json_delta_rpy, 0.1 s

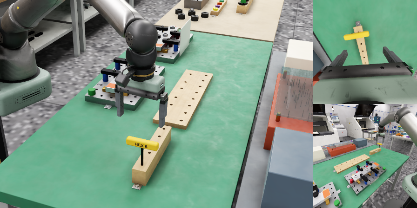R -12 -651 992, 0 0 -100, -26 97 0, 110. Base. Camera -693 -1235 1547, 68 53 -50, 63 -78 3

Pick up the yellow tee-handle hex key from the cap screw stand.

{"arm": {"position": {"x": -9.7, "y": -9.9, "z": -2.5}, "rotation": {"roll": 0.2, "pitch": 0.0, "yaw": 1.5}}}
